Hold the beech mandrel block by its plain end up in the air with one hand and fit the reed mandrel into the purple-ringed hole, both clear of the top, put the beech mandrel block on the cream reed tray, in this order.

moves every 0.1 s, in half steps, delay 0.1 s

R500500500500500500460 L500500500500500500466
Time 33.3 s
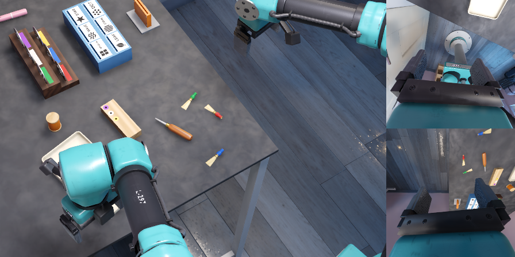C558 R550768479501600500428501430094 L467784375501600500571499570094

R498502499500500500460 L501502507
R496508498500500500460 L503506517
R490516498500498500461 L503514537
R486524498 L506522558
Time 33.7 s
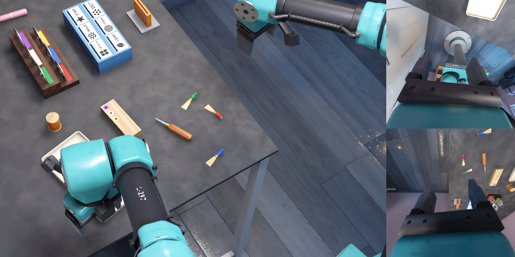C558 R549769479501600500429501430061 L467785380501600500571499571067

R479536497500498500500 L508530577500502500500
R474544494500496500500 L509534588
R468552494500496500500 L510536596
R468556494500496500500 L510538596500502500500
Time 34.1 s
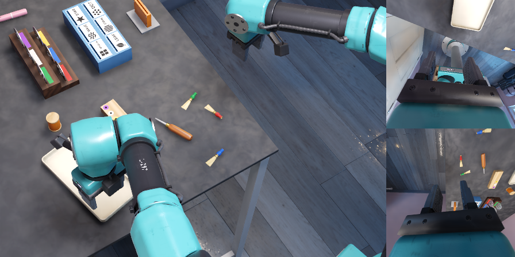C558 R543779478501600500430501428040 L469792398501600500572499570060

R467558495499494502500 L508538595
R466560493499492502500 L510538596502502501500
R466560493500494500500 L511540594502502501500
R466560493500494500500 L511542594
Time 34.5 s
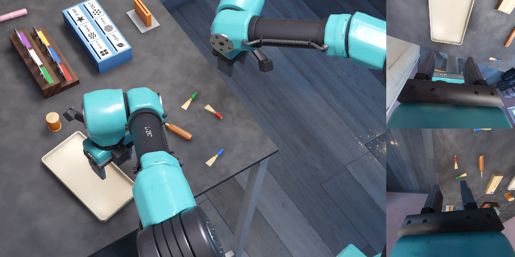C558 R535792476501600500434500425040 L471801419501600500573499569060

R468560494500492500500 L510542596502502501500
R468560494501492503500 L509544593502504501500
R469560494499492502500 L510546591
R473556496500490500500 L510548591500502500500
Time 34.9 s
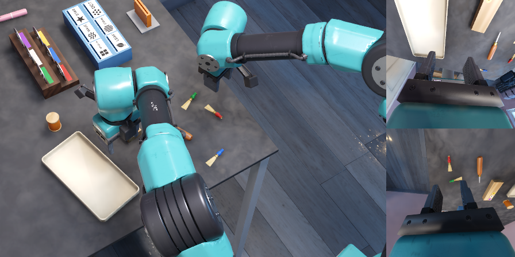C558 R528805475500600500439500421040 L473811440501600500574499568060

R478550496500490500500 L508550586500502500500
R482544496500490500500 L506552580502504501500
R486536498501492503500 L506550567502504501500
R490530498499492502500 L506546549
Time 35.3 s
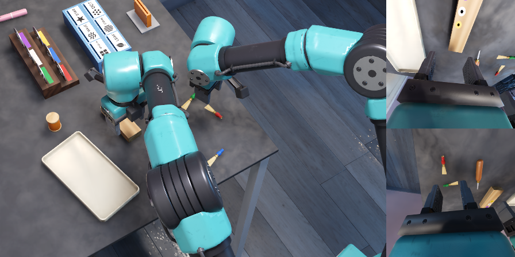C558 R524814474500600500444500417040 L475820456501600500575500566060

R495522497500494500500 L503536530502502501500
R498514499500496500500 L501526516
R500506500 L500514504500502500500
hold
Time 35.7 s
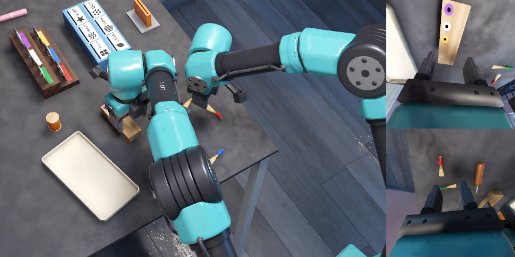C558 R523819474500600500448500415040 L476828462500600500576500565060

hold
R500500500 L500502500
L498508499
L494518499
L491530500500502500500
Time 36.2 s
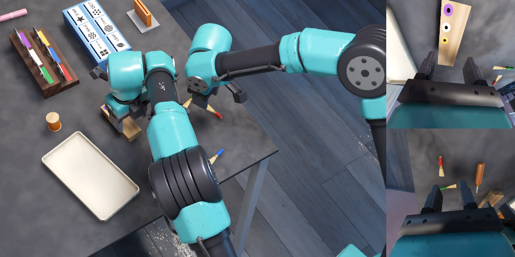C558 R523819474500600500448500415040 L475829462500600500576499565060

L489538499
L492536498
L496530498
L500522500
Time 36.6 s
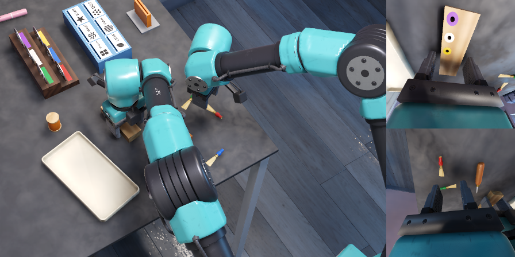C558 R523819474500600500448500415040 L473837462500600500577500564060

L500512500
L500506500
L500504500499500502460
L500504500499500502460
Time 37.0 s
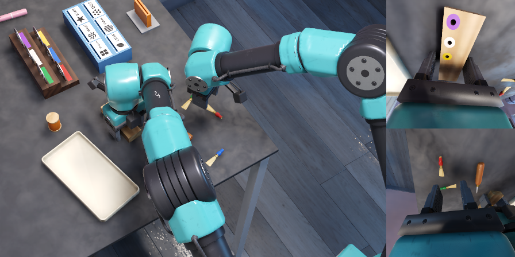C558 R523819474500600500448500415040 L473839462501600500577499564060

L500504500500500500460
L496504498500500500460
L498504499499500502460
hold
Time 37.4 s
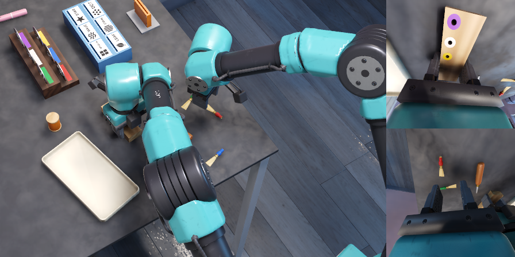C558 R523819474500600500448500415040 L473839462500600501577499564040

hold
hold
L499494497
L497482496499504502500
R494502495 L496460494500520500500
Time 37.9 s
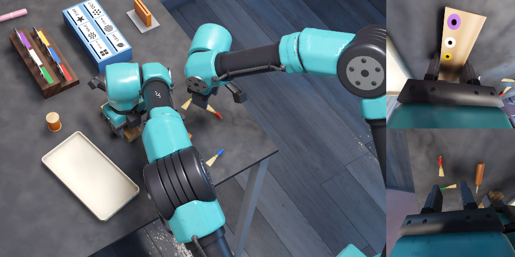C558 R523819474500600500448500415040 L473837461500600500578500563040

R486506487 L493448488500540500500
R474510475 L489442477500560500500
R464514463 L484442468498574499500
R457520455 L478442457498580499500
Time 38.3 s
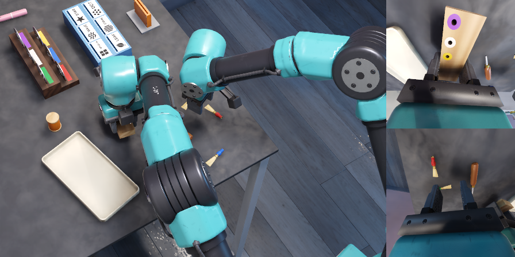C558 R518821469500600500448500415040 L471825457500600500597500525040

R457526455 L476446449498580499500
R463526465 L470450442500576500500
R473524474 L469456439500572500500
R485520484 L473464445500558500500
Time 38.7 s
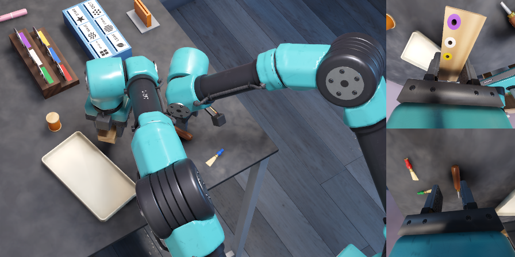C558 R510826462500600500448500415040 L465815446500600500596500473040

R494514495 L478474457498542499500
R498508499 L483482470498528499500
L491490482500514500500
L497496492
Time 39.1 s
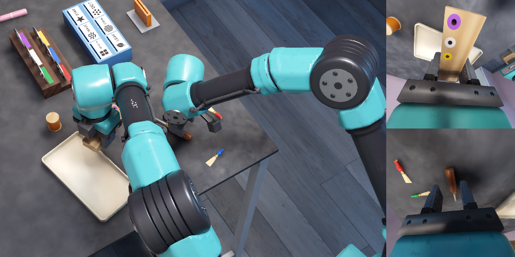C558 R509829460500600500448500415040 L461810437500600500584500446040

R500500500
hold
hold
R498512499
R499526497
